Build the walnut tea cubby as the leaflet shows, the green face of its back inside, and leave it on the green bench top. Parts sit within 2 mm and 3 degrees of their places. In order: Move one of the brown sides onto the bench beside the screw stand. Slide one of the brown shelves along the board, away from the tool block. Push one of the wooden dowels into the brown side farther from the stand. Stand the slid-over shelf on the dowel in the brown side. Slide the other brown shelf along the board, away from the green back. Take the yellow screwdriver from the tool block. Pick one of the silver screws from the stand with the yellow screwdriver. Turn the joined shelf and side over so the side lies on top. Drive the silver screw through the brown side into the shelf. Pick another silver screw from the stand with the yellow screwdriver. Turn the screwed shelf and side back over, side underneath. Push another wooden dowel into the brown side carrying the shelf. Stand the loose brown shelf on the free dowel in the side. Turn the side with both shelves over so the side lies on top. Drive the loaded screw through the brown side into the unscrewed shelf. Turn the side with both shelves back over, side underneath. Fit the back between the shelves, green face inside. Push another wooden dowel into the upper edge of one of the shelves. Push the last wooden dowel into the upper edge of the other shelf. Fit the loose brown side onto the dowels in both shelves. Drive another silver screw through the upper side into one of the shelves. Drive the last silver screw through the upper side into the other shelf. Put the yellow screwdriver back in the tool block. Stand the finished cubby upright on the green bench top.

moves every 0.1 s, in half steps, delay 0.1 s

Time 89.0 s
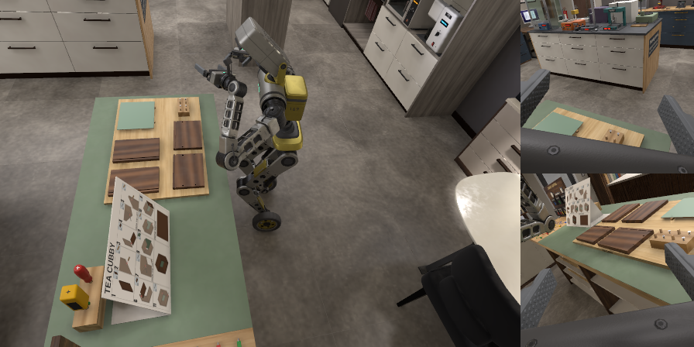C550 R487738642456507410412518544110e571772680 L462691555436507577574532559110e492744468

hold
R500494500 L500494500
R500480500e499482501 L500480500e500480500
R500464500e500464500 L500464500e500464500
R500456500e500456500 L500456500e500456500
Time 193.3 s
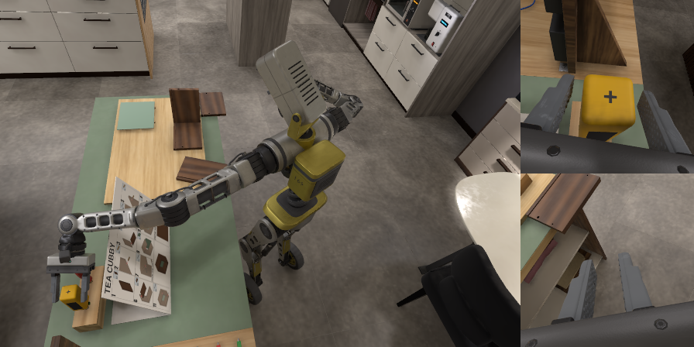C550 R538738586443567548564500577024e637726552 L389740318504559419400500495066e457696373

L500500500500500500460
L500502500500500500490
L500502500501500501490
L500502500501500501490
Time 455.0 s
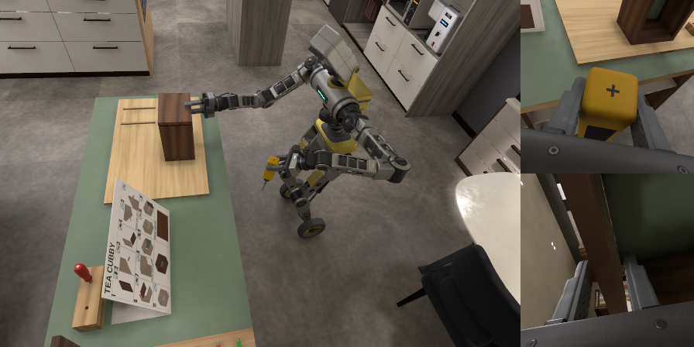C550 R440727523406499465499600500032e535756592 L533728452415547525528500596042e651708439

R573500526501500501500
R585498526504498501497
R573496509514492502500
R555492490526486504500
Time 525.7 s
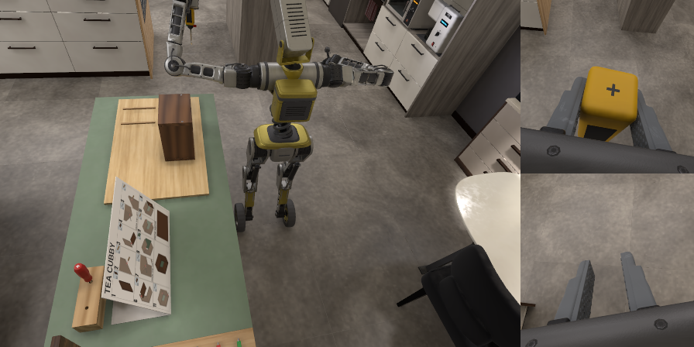C550 R612759681467567566590500544029e681709596 L432670648500556583600501499042e426699562

L501498499 B500500482
R499500501500498500500 L498498496 B500500489
hold
hold
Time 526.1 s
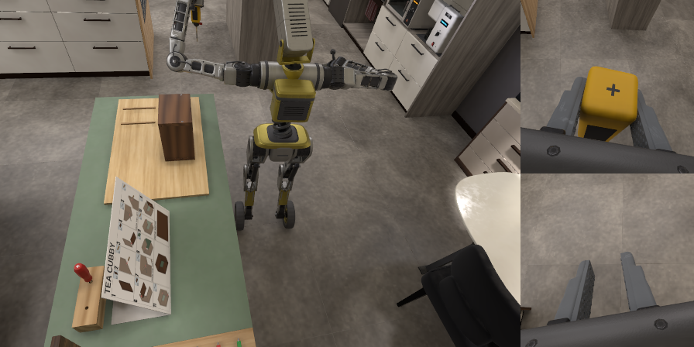C550 R619759678471567568592500540029e683709588 L437670655505556583600501493042e427699569

hold
hold
B499500500
B494500499
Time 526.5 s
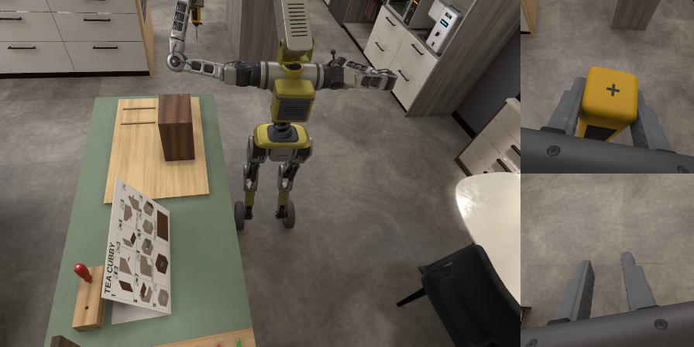C550 R619759678471567568592500540029e683709588 L437670655505556583600500493042e427699569

B486500499
B476500498
B467500497
B458500496
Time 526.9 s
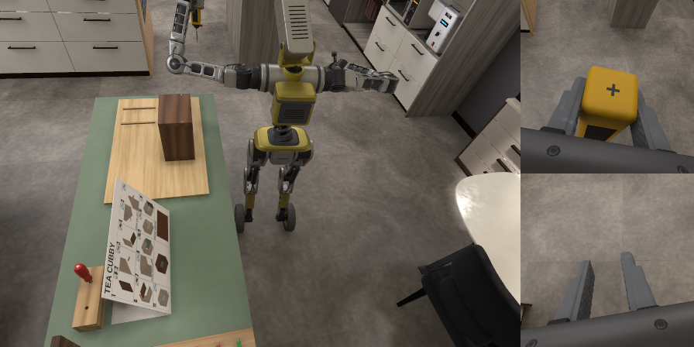C550 R620759671471567568592500539029e684709583 L438670649506556583600500493042e427699564

B451500495
B444500495
B439501494
B435501494
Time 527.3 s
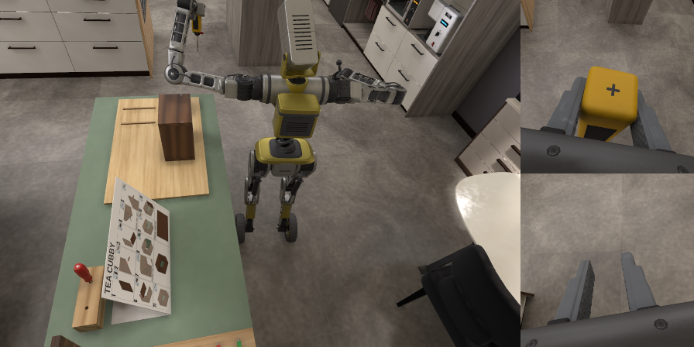C550 R624759648472567568592500538029e686709560 L442670628507556583600500491042e429699545

B433500494
B432500494
B432500493
B433501493
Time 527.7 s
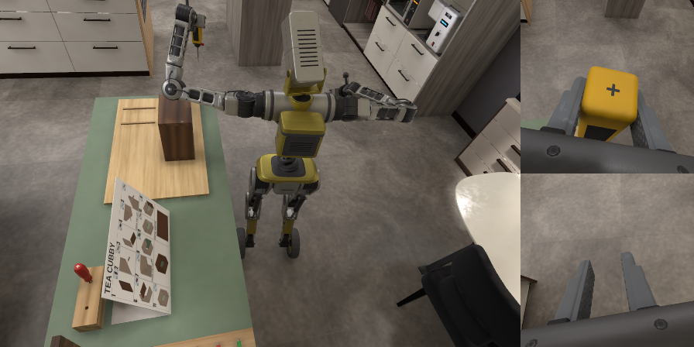C550 R629759613473567569593500536029e690709521 L447670597509556583599501489042e432699512

B435501494
B439500495
B445500495
B452500495
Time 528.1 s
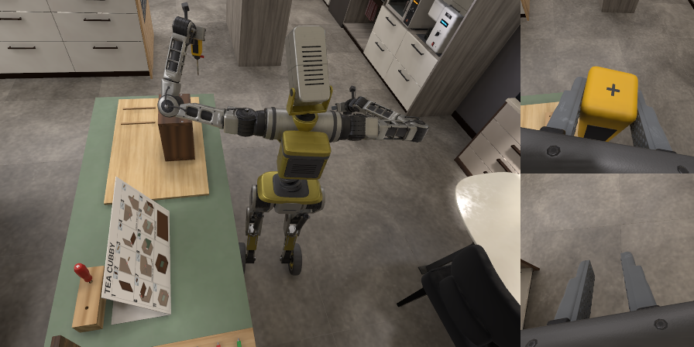C550 R632759588474567569594500535029e691709498 L449670575510556583599500488042e434699492

B459500496
B467500497
B476500498
B486500499
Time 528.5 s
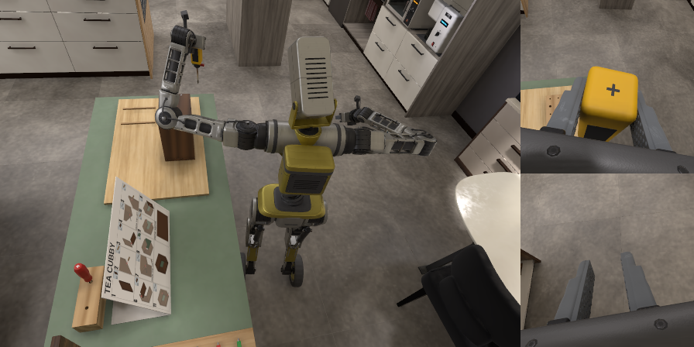C550 R634759570475567570594500533029e692709478 L451670559511555582599501487042e435699475

B495500501
B500500507
B501500518
B500500532
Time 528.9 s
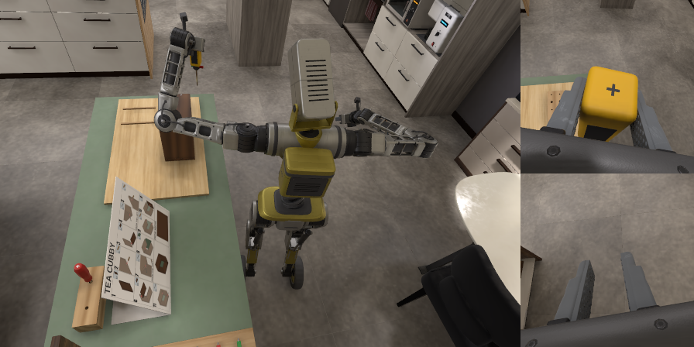C550 R633759569474567569594500535029e692709475 L450670556510556582599501488042e435699471

R499498499 L497498494 B499500544
R497500500 B499500554
B500500562
R499500501 B500500569
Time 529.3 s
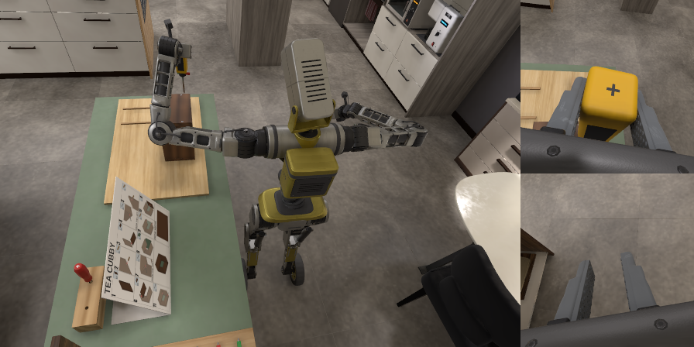C550 R615759577465567565588500548029e688710491 L436670538498556583600500502042e433699454

L499498499 B500500573
B500500575
B500500576
B500500574
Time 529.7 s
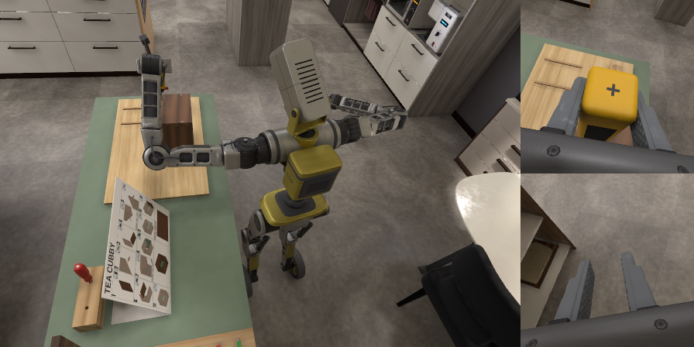C550 R584759586451567555575500566029e675710517 L418670507480556581597500524042e434699426

B500500569
B500500562
B500500554
B500500545
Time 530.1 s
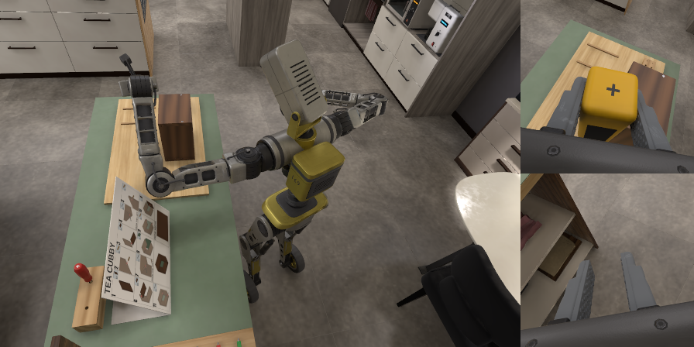C550 R556759587441567545560500580029e658710539 L409670476464556575590500543042e442699399

R503500500 L501498501 B500500533
L503498503 B500500521
hold
R503500500 L502498504
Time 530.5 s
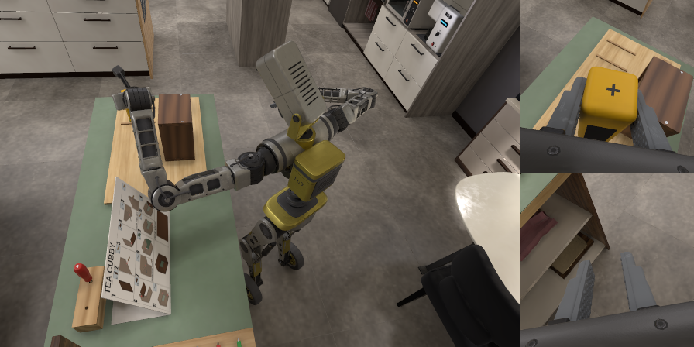C550 R544759585437567539553500585029e648710548 L408670463457556571586500551042e448699386

hold
hold
hold
L502498474500492500500
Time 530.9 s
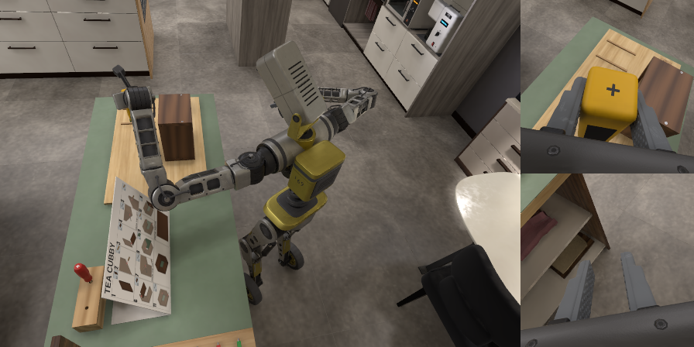C550 R544759585437567539553500585029e648709548 L408670464457556571586500551042e448699387

L503496446500482500500
L505494418500472500500
L504494401500466500500
L504494392500464500500
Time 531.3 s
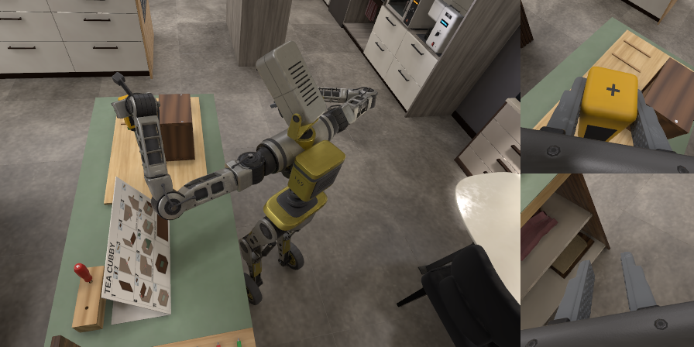C550 R544759585437567539553500585029e648709548 L408670450447556564577500564042e453697378

L505494391500464500500
L504496392500462500500
L502494394500462500500e559496453
L500494397500464500500
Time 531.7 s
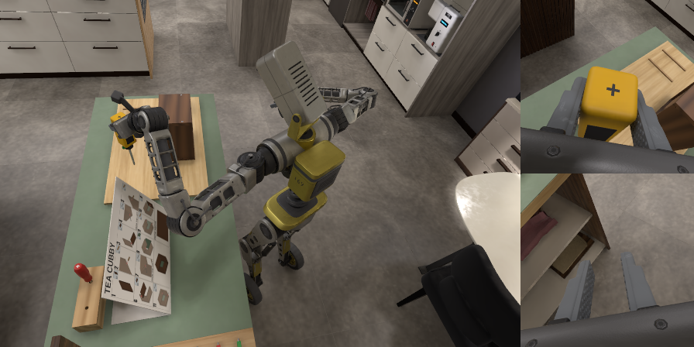C550 R544759585437567539553500585029e648709548 L409669427431556547556500583042e468694363

L494496403500464500500
L490498407500462500500
L486496411500462500500
L482496413500464500500
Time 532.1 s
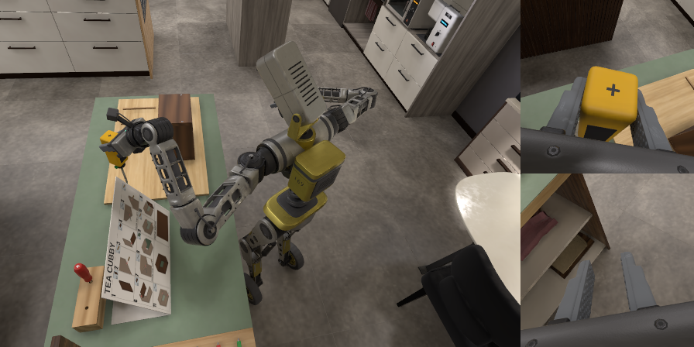C550 R544759585437567539553500585029e648709548 L407668403420556523528500596042e481693355

L479496416500464500500
L475498420500462500500e513492495
L474498425500462500500e503492500
L471498428500464500500
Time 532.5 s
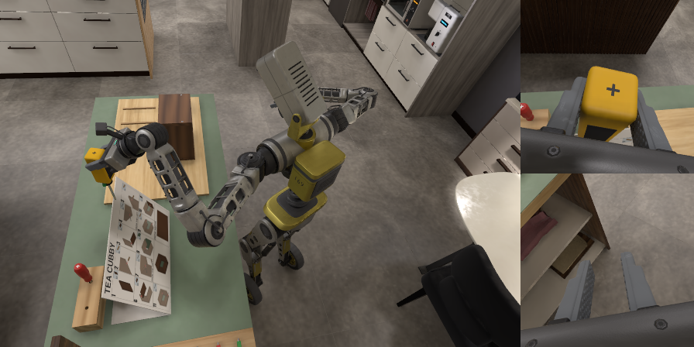C550 R544759585437567539553500585029e648709548 L402668388417556503504500600042e484691354

L470498429500464500500
L469498431500462500500
L469498431500462500500
L467498432499464501500
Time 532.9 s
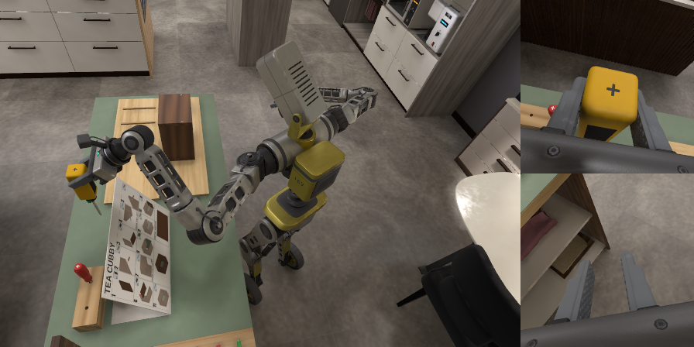C550 R544759585437567539553500585029e648709548 L396668372420556480476500597042e483688354

L470498432499464501500
L471500433500464500500
L474502433500462500500
L479510434500462500500
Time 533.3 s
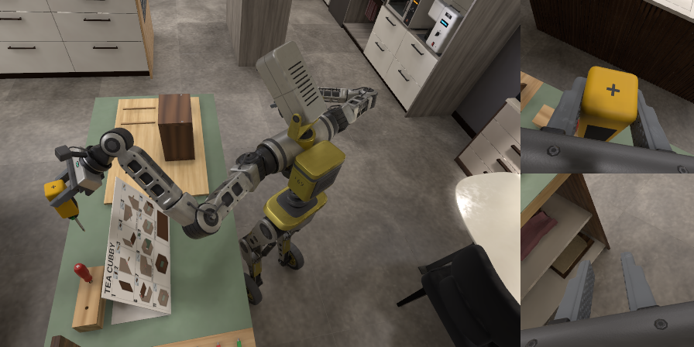C550 R544759585437567539553500585029e648709548 L389668357428556459451500587042e480684357

L486518438500464500500
L494528441499464501500
L502534442499464501500e487508505
L504540442500464500500
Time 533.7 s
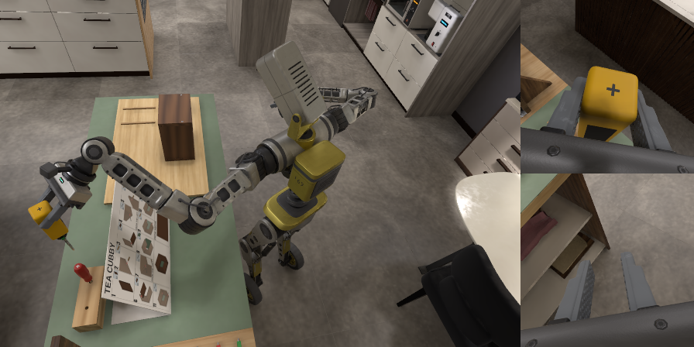C550 R544759585437567539553500585029e648709548 L386673343442556440428500570042e477682359

L506544443500462500500
L507544444500462500500
L509544446500464500500
L509546449500464500500
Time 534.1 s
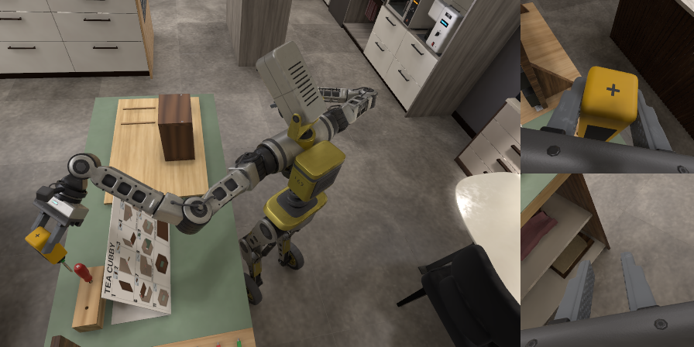C550 R544759585437567539553500585029e648709548 L388683330461556427412500547042e474683361

L508550453500464500500e478500515
L505560462501464499500e470502521
L504568469501462499500e463506529
L503578479503462500500e458518532
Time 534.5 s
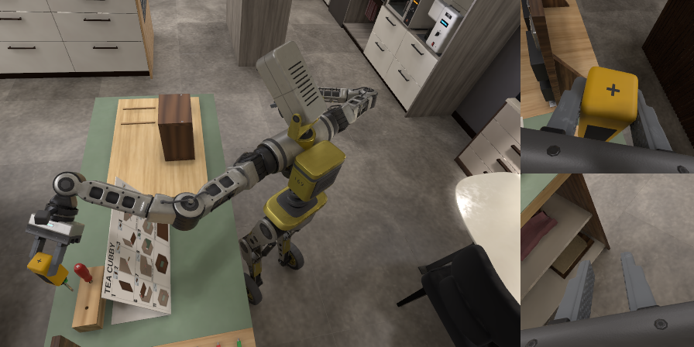C550 R544759585437567539553500585029e648709548 L389695320483556419402500521042e469684364

L502584486503466500500e456528533
L501586493503476500500e467528524
L501578499501484499500e482524516
L503558500e492512506
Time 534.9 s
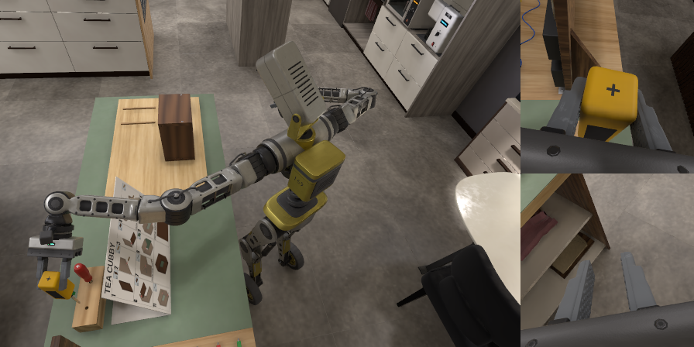C550 R544759585437567539553500585029e648709548 L389716317502558418400500498042e459690371

L501540501e501508499
L501518501
hold
hold
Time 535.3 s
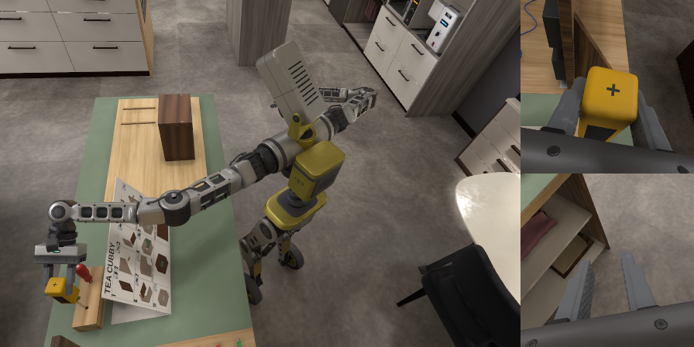C550 R544759585437567539553500585029e648709548 L389722317503558419400501497042e459692371

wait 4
L499496501
hold
hold
hold
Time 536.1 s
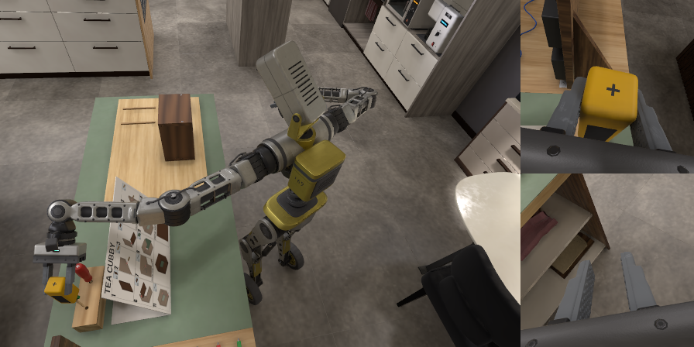C550 R544759585437567539553500585029e648709548 L389722317503558419400501497042e459692371

L503506500
L504512501
L504516501
L504516501
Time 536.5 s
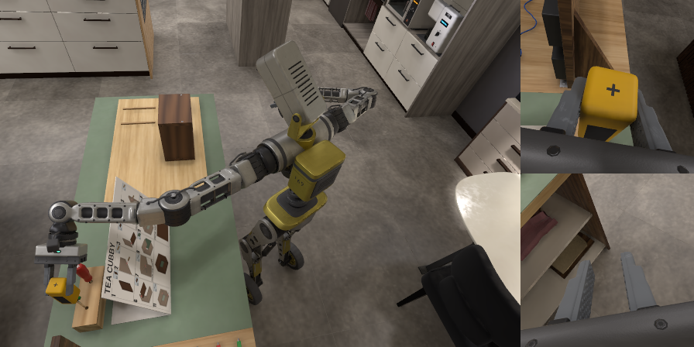C550 R544759585437567539553500585029e648709548 L389723317503558418400501497042e459692371

L501514501
L501510501
L501510501
L501510501
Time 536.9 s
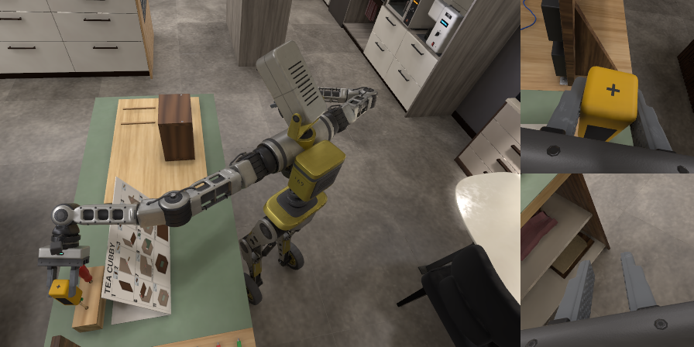C550 R544759585437567539553500585029e648709548 L390727318503558419400501497042e460692370

L500510500501500501500
L500510500
hold
hold
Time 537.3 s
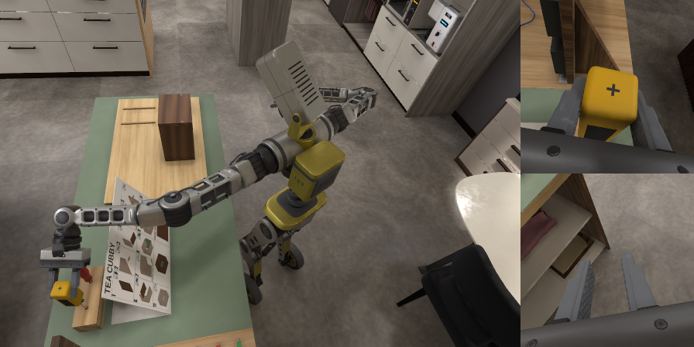C550 R544759585437567539553500585029e648709548 L390729317502559419400500497042e460692370

hold
L501516501
L500536500
L500546500
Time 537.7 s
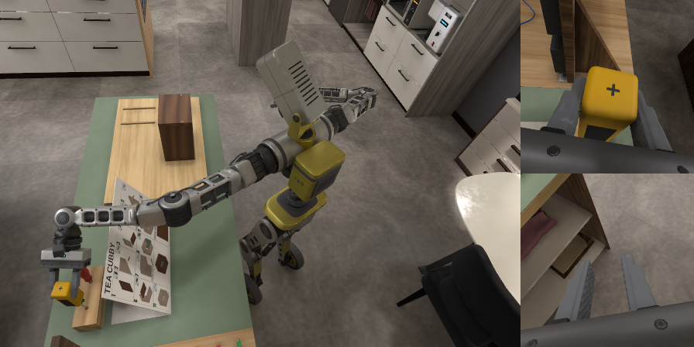C550 R544759585437567539553500585029e648709548 L390731318503559419400500497042e460692370

L500542500
L501530501
L500518500
L500516500
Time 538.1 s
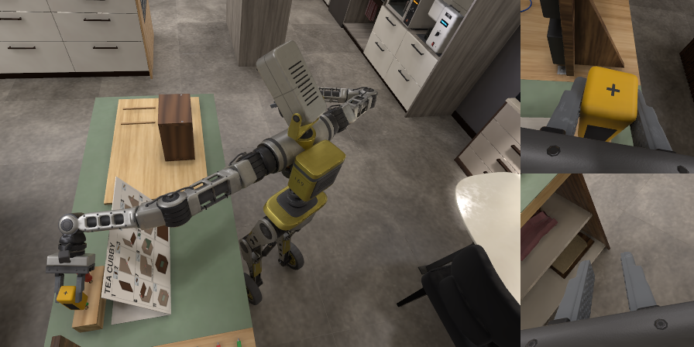C550 R544759585437567539553500585029e648709548 L390739318502558419400500497042e459694371

L501514499
hold
L500506497501500499524
hold
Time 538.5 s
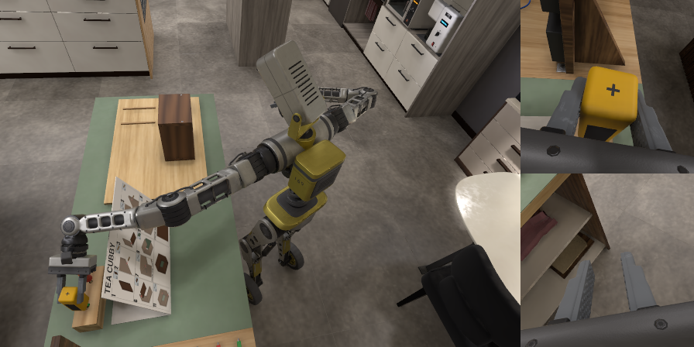C550 R544759586437567539553500585029e648709548 L390742318502558419400500497042e458695372

hold
L500500500
hold
hold
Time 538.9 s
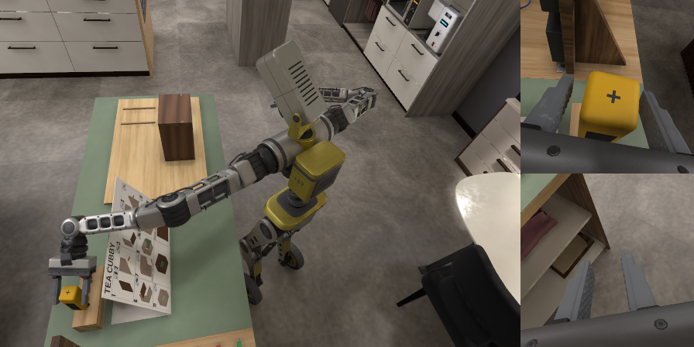C550 R544759585437567539553500585029e648709548 L390742317503558419400501497066e458695372

hold
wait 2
L499492510
L498482520
L497472527
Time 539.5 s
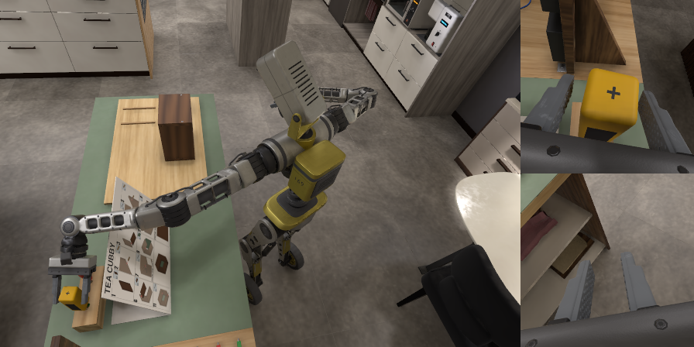C550 R544759585437567539553500585029e648709548 L389742318502559419400501497066e458695372

L496466534
L496464537
L496462537500502500500
L495454538497510500500
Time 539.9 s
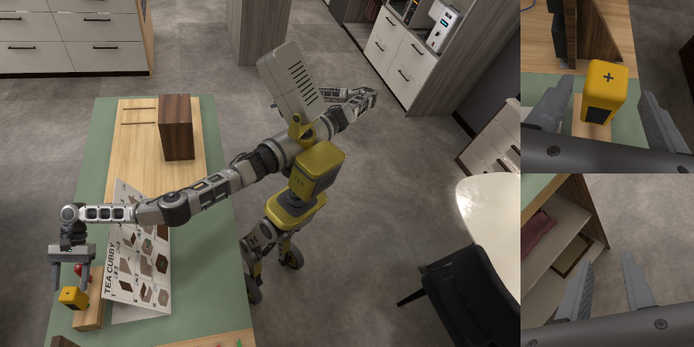C550 R544759585437567539553500585029e648709548 L389735325502559419400500497066e459693371

L493442540496518502500
L493430543496526502500
L493426543496532502500e536464476
L492434544496536502500
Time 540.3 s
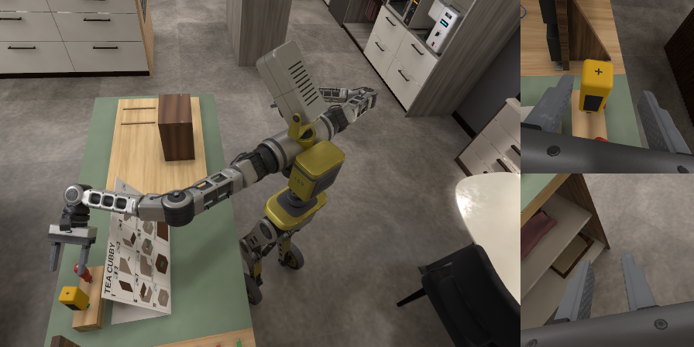C550 R544759585437567539553500585029e648709548 L387720336489556418401500513066e465685367

L489448547497536500500
L488464551497536500500
L487478553499536501500
L487488553499536501500
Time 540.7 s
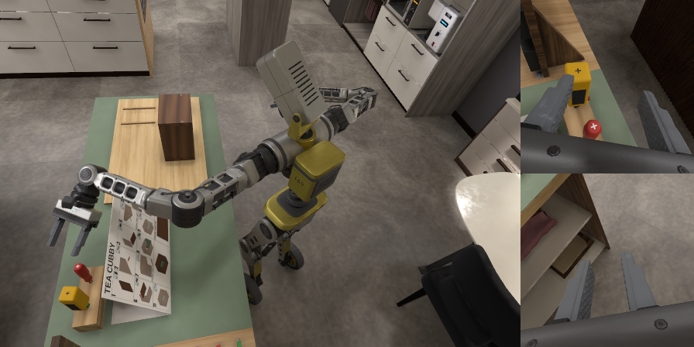C550 R544759585437567539553500585029e648709548 L385710345469554422407500536066e470681364

L488492554499536501500
L488494557499536501500
L488494557499536501500
L488496557499536501500
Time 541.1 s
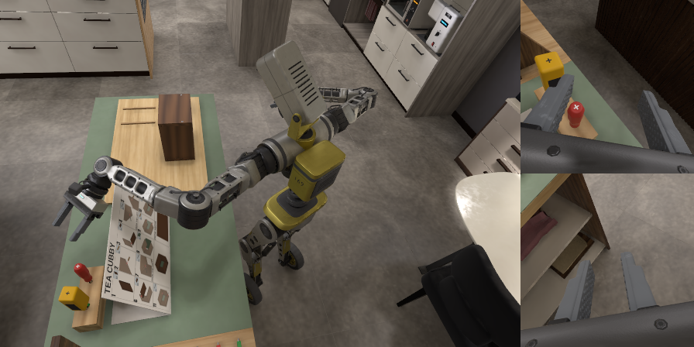C550 R544759585437567539553500585029e648709548 L382708359446553434422499563066e476677361

L490494558501536501500
L491494560500538500500
L491494560499538501497
L493496567499536501500
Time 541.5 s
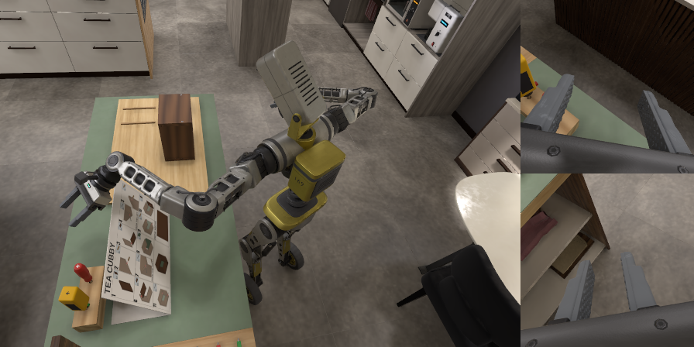C550 R544759585437567539553500585029e648709548 L380707370431552449440499580066e479677360

L495496571499536501500
L498494577500536500500
L502494581500536500496
L507496590500536500500
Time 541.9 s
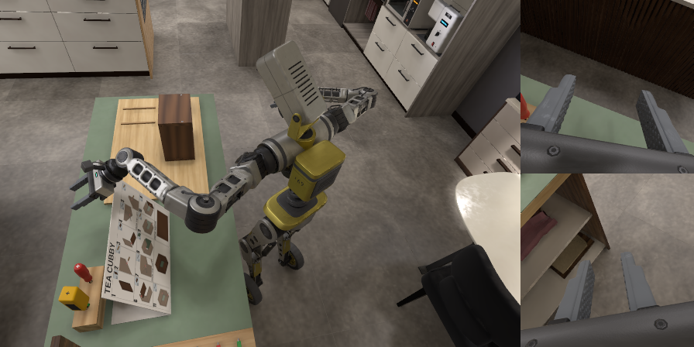C550 R544759585437567539553500585029e648709548 L379706385420551469464500593063e481677359

L511498597500536500500
L515500603500536500500
L518500608500534500495
L522500609500532500500
